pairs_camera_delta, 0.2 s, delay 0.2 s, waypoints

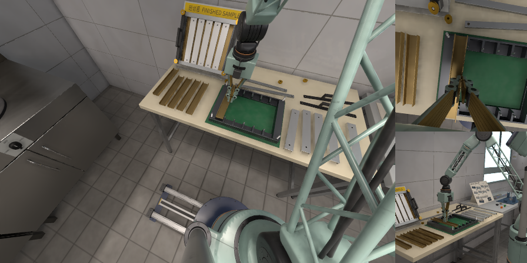R 186 -188 765, 0 52 86, 92 33 -20, 2. Base. Camera 634, 0 -51 -86

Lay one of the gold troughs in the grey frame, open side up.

position x=-1 y=+1 z=+2 rotation rx=+0.2 ry=+0.1 rz=-0.1 grip=-2 | base forward=+0 left=+0 turn_left=+0.0
